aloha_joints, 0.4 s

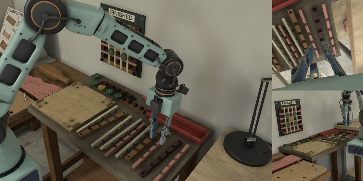R joints 35 28 -3 94 1 59 -35, 433 -312 114, -1 0 -100, -7 -100 0, 30. Torso joints 321. Base. Camera -151 -636 725, 67 50 -55, 62 -78 5
[0.619, 0.482, -0.050, 1.642, 0.023, 1.030, -0.610, 0.22, 0.321, 0.000, 0.000, 0.000]

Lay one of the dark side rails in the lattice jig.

[0.627, 0.622, -0.055, 1.593, 0.031, 0.930, -0.603, 0.22, 0.321, 0.000, 0.000, 0.000]
